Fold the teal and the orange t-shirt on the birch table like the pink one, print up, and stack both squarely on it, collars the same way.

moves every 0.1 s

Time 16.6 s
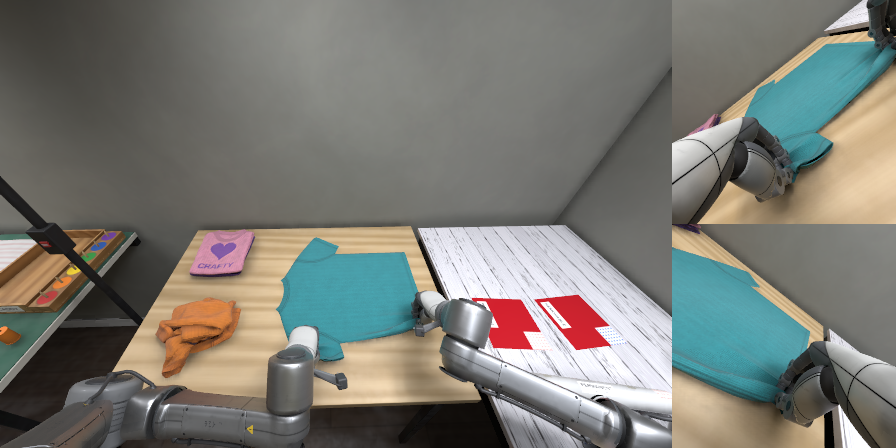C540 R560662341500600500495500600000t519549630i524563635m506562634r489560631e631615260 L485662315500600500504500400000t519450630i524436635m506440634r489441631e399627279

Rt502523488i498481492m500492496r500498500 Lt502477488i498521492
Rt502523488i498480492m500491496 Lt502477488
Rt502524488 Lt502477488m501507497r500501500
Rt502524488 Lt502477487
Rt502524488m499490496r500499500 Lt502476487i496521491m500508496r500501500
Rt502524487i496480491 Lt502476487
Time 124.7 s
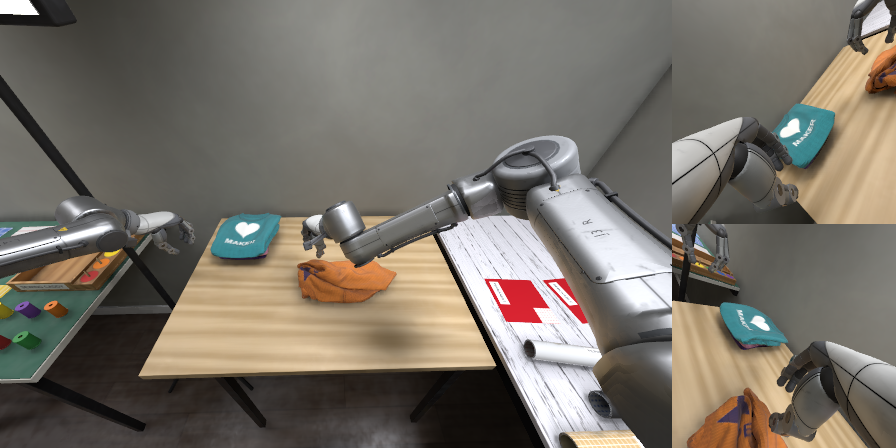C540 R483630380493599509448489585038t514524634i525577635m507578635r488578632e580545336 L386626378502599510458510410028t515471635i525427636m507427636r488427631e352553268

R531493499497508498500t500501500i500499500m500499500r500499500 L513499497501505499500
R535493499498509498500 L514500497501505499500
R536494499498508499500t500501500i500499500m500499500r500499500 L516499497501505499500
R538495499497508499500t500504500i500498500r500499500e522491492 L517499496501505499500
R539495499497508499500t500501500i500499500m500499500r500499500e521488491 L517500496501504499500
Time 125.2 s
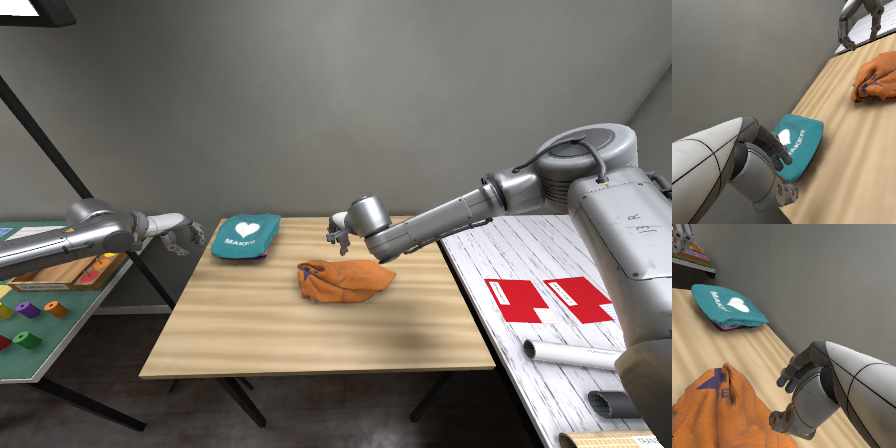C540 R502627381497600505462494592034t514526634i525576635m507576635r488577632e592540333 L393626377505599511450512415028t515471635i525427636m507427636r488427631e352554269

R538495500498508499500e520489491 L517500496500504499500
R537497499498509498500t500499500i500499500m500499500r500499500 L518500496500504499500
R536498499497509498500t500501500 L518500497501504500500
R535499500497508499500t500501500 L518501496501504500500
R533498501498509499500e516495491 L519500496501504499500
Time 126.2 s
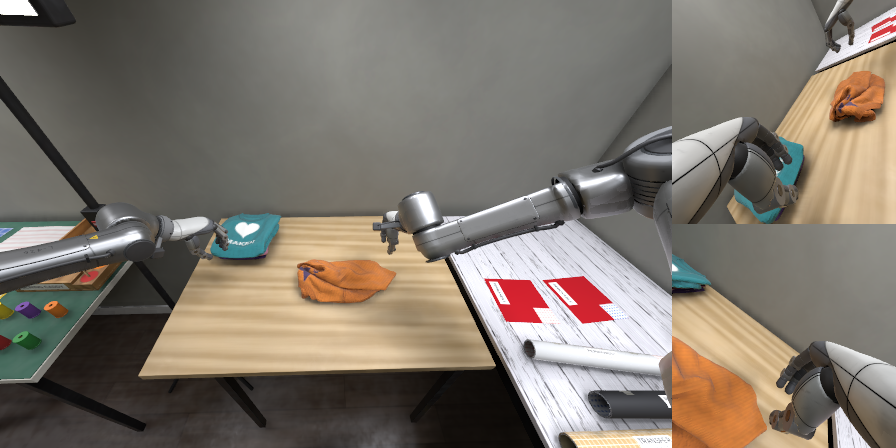C540 R540627382500600500497500600032t515527634i525574635m506574635r488575631e612534322 L413627374509599513438516423029t515472635i525427636m507426636r488426631e353558272

R530503500500509500500e512502492 L515500497500503500500
R531504500500509500500 L516500497500503499500
R531504500500510500500 L515500497501503499500
R530504500500510499500t500501500i500499500 L515500497501503499500
R530505500500509499500 L514500497
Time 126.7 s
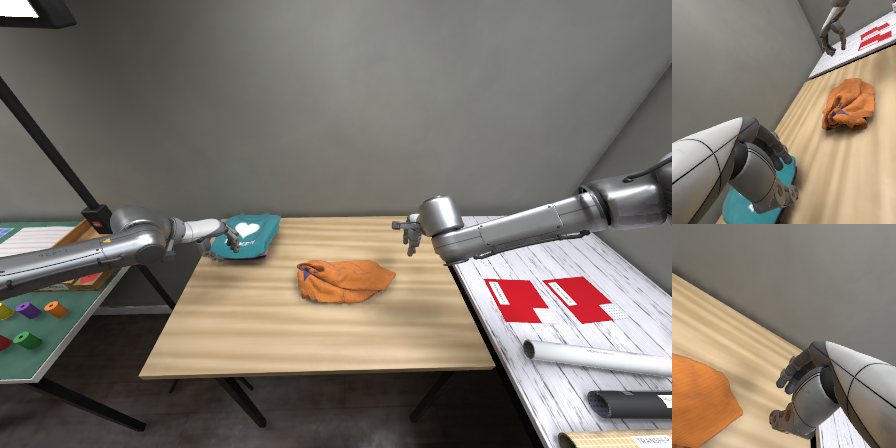C540 R557630382500600500516500599031t515527634i525574635m506574635r488575631e620536316 L421628373511599513434517427030t515472635i525427636m507426636r488426631e354561275

R529506500500509500500e507502494 L513500497500502500500
R519503499 L509499497
hold
R501500499
hold
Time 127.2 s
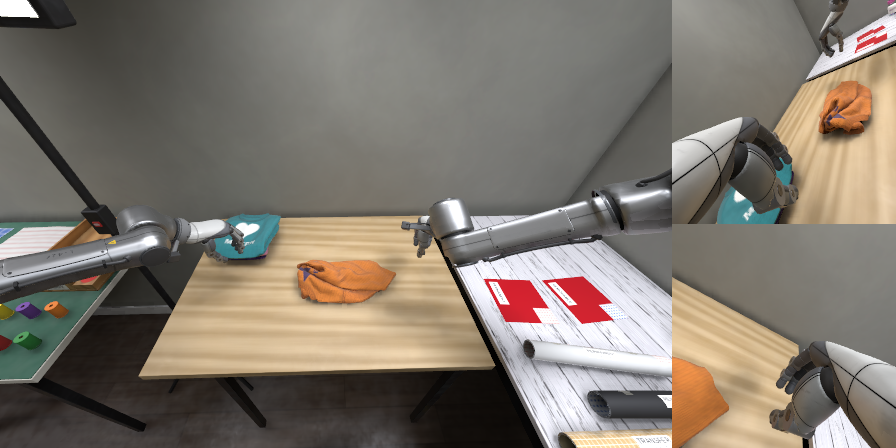C540 R563631383500600500522500598030t515528634i525573635m506574635r488575631e623536314 L423628372511599512433517428030t515472635i525427636m507426636r488426631e355562276

hold
R500499499500501500500
R499500499 L503500500500499499500
R495503499500501500500 L507503503500498498500
R493505499501502500500m500499500r500499500 L511505505499496498500
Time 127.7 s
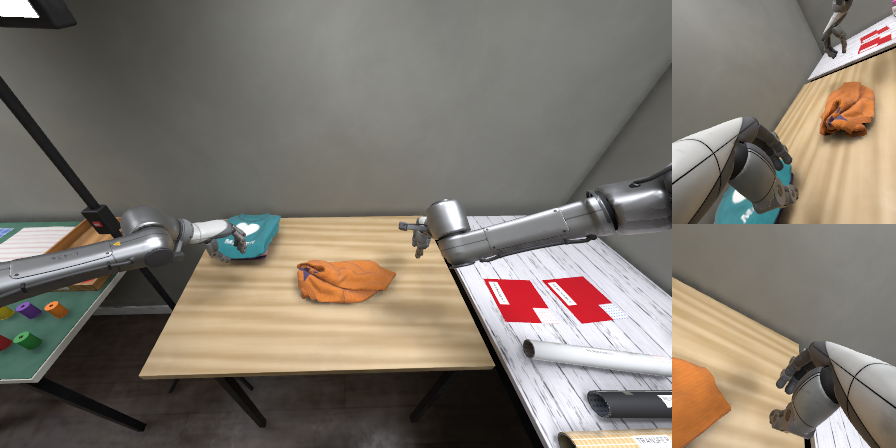C540 R562632383500600500523500597030t515528634i525573635m506574635r488575631e622537315 L425629373513598512434518427030t515472635i525427636m507426636r488426631e356563277

R492506499501503500500 L512505505498495498500
R492506499500503500500 L513506505498495497500
R492506499500503500500 L513506505499495497500
R491506499500503500500t500501500 L514506505499495497500
R491507499500503500500 L514506505499494497500
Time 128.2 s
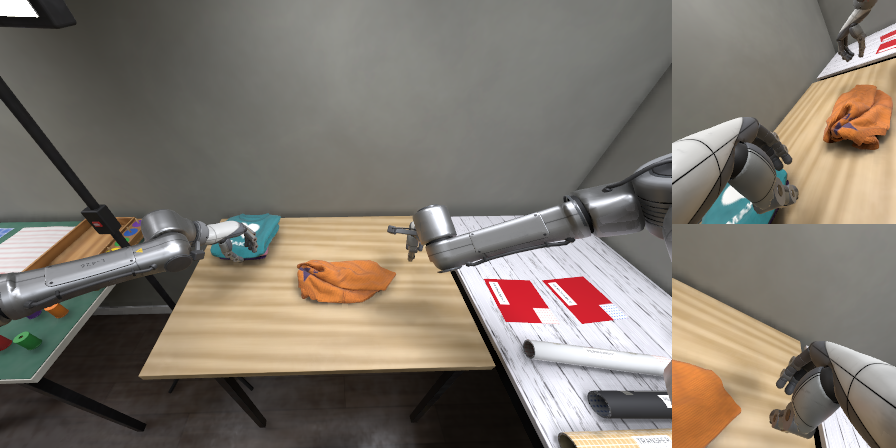C540 R558636383500600500529500596030t515528634i525573635m506573635r488574631e618541318 L432633377517598510443518420030t515472635i525427636m507426636r488426631e359572280

R491508499500503500500 L515508505498493496500
R491508499501503500500 L516509506498493496500
R490509498501503500500i500499500 L516508506498493496500
R491510499500504499500 L516510505498493496500
R490510499500504500500e486508510 L517510505498492496500
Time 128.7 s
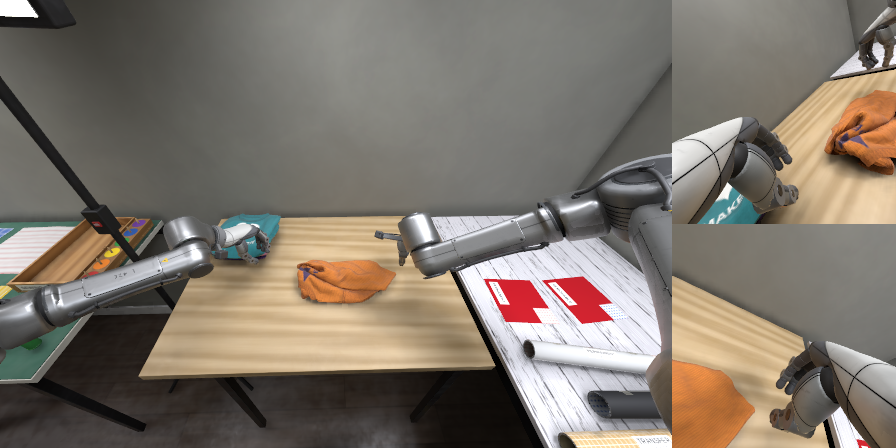C540 R552642383500600501535499594029t515528634i525573635m506573635r488574631e612546322 L441639381524597509457518412030t515472635i525426636m507426636r488426631e365584283

R490510499501505500500e486509510 L517511505498491495500
R491510499501505500500t500501500m500499500r500499500e486510509 L518511504498491495500
R492510499500505500500 L517511504498491495500
R493510499500505500500i500499500m500499500 L517512503498492495500e517522504
R494511498500504500500 L516513502498493496500
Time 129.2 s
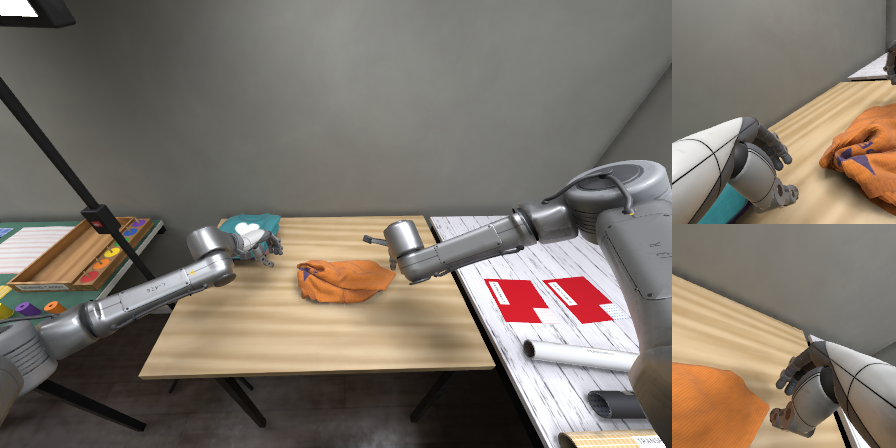C540 R547647383500600501543499590027t515529634i525572635m506572635r489573631e606550326 L450644383531595508472517406030t515472635i525426636m507426636r488426631e373597285

R496511499501504499500 L516514501499494497500
R496510499501504500500 L515514501500494497500
R497510499500503500500 L514514501500495497500
R497510499 L513513501500495497500
R498509499 L513512500500495497500
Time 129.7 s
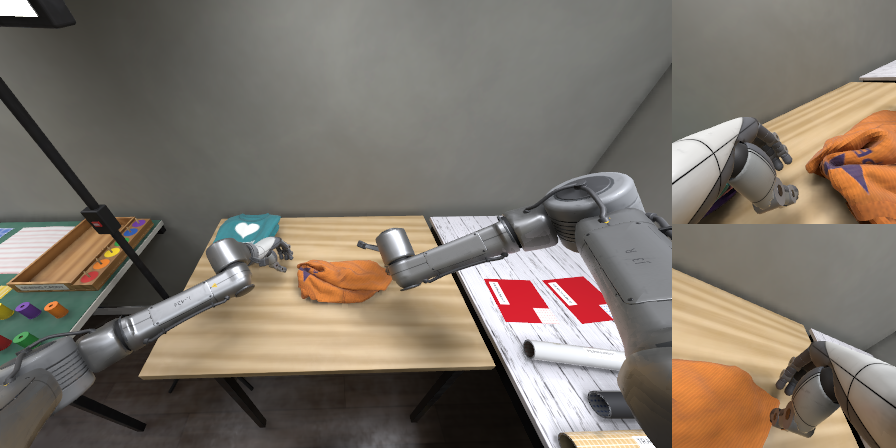C540 R545653382501600501549499587027t515529634i525571635m506572635r489573631e602556328 L458653385536593510483517403030t515472635i525426636m507426636r488426631e382609284

R499509499 L512510499500495497500
R499508499 L511506499500496497500
R498507499 L510504499
R498507499 L509503500500499500500
R499507499e495504502 L508502499
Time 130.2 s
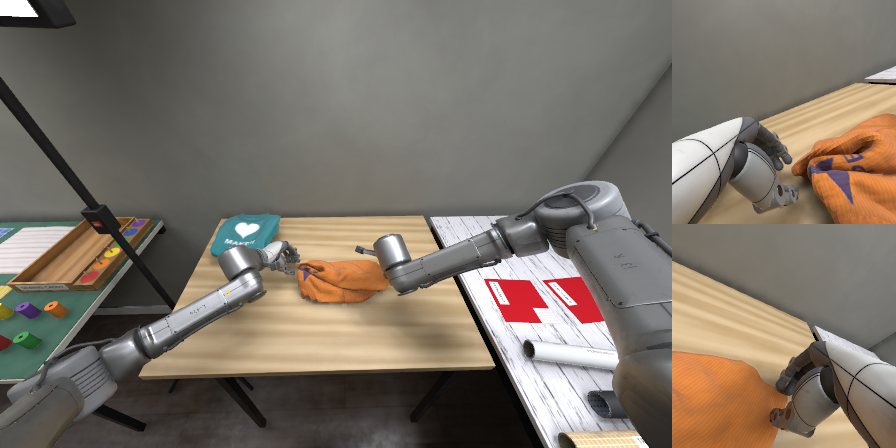C540 R544659382501600501548499587027t515529634i525571635m506572635r489573631e600560328 L464657385539591512490517402030t515472635i525426636m507426636r488426631e388616283

R500506499 L507501499
R500505499 L507501499
R500505498 L507501500
R500505498 L506500499
R500505499 L505499499
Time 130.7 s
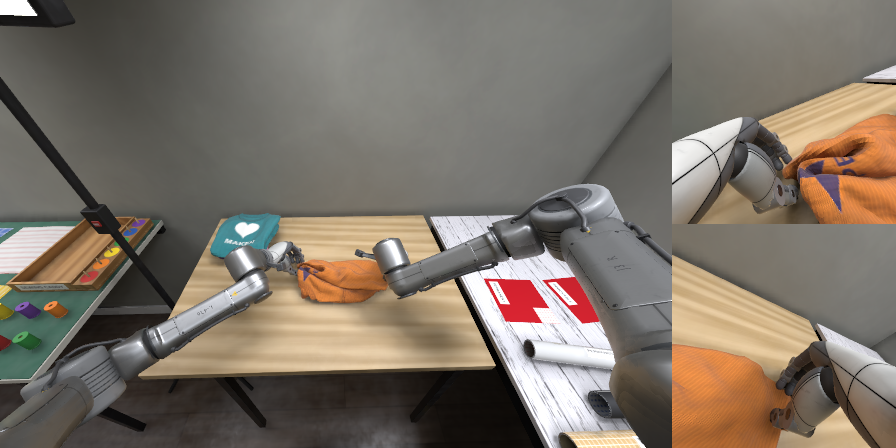C540 R544662382501600501548499588027t515529634i525571635m506572635r489573631e599562329 L468657385539591512490517402030t515472635i525426636m507426636r488426631e391617284

R500504499 L505500499
R500503499 L504500499
hold
hold
Ri501501500 L500499500
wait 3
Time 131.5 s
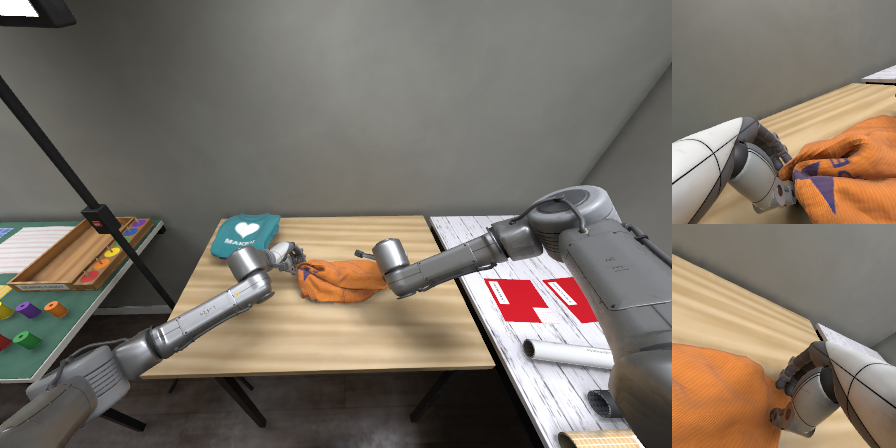C540 R544662383501600501548499588026t515530634i525572635m506572635r489573631e599562329 L469657386539591512490517402030t515472635i525426636m507426636r488426631e392618284

L499499500
hold
L500500500
Ri499501501
hold
Rt500501500i500500501m500499500r500498500 Lt500498500i500502500m500502500r500502500
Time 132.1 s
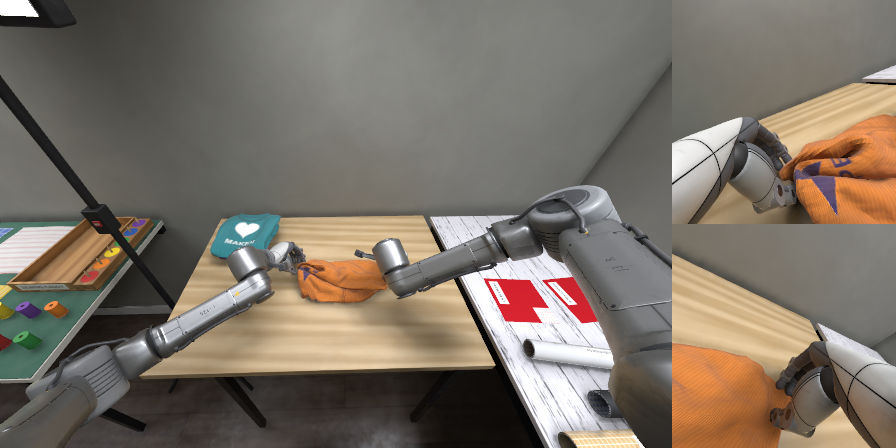C540 R544662383501600501548499588026t515530634i525572636m506572635r489573631e599562329 L469658386539591512490517402030t515472635i525426636m507426636r488426631e392618284

R500503498t500503499i500498499r500496500 Lt501495499r500503500
R500503496t501512497i500493498m500497499r500494500 L500500500t501491498i499505499m500503499r500505500
R499503496t502520494i499489496m500495498r500495500 Lt500497500i500503500m500503500r500502500
R499503496t502520494i499489497m500495498 Lt500499500i500502500m500501500r500504500
R499502495t500512496m500496499r500498500 L501499500t500493498i500505499m500503499r500505500
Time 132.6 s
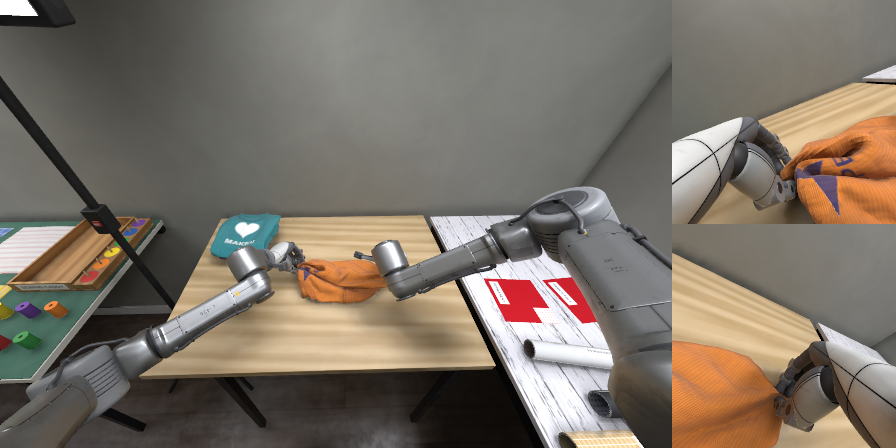C540 R543663382501600501548498587002t518546630i524562633m506566633r489566631e599563329 L469658386539591512490517402020t516466634i525431635m507430635r488431631e392618284

R499501495t499507498i499495499m500497500r500498500 Lt500500501i500502500m500502500r500503500
R499501495t499507497i499494498m500497500r500498500 Lt500499501i500504500m500504500r500503500
R498501495t500509497i499493498m500497500r500498500 L500499500t500500501m500504500r500503500
R498501495t500509497m500497500r500498500 Lt501496500i500504500m500505500r500504500
R498501495t500509497i500492498m500496500r500498500 L500499500t501496500i500504500m500504500r500504500
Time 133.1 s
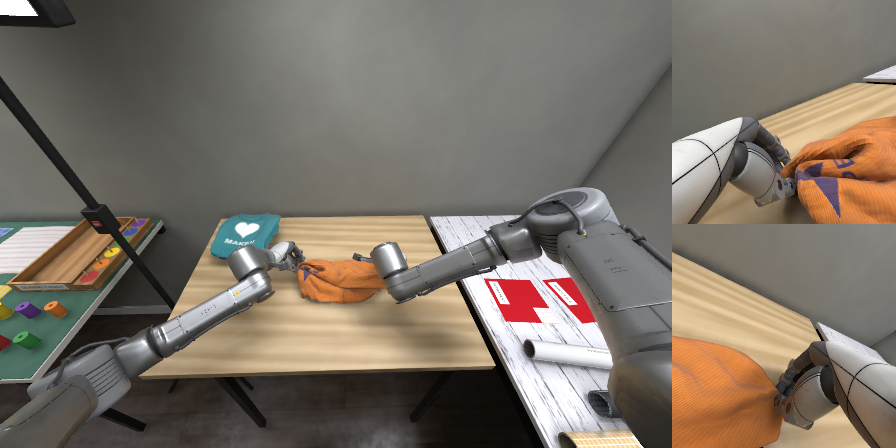C540 R542663380501600502548498587000t518547630i524562634m506565634r489563631e599563329 L469658386539591512490517402010t516462634i525436635m507436635r488437632e393618284

R499502496t500510496i499491497m500496499r500498500 L500499500t501496500i500504500m500504500r500505500
R499502496t500511496i499490497m500495499r500498500 L501499500t501496500i500505500m500505500r500506500
R499502496t500511496r500498500 Lt501496500i500505500r500506500
Rt500511496 Lt501496500i500505500m500505500r500506500
Rt500512495m499495498r500499500 Lt501495500i500506499m500505500r500505500
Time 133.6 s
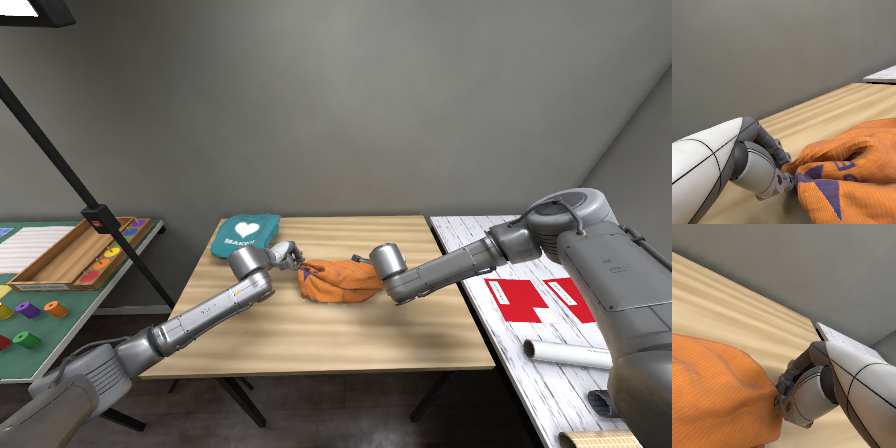C540 R542662379501600502548498587000t518547631i524562634m507563634r489560631e599563329 L469658387539591512490517402000t517458635i525442636m507442635r488445632e393618285

Rt500512495i499489497r500499500 Lt501494500i500507499m500505500
Rt500512495 Lt501497499m500506499
Rt500513495r500499500 Lt502487496i497508497m500504498
Rt501514495m500494498r500499500 Lt503477492i496512495m499506496
Rt501514495i498489496 Lt504470488i495515493m499508495
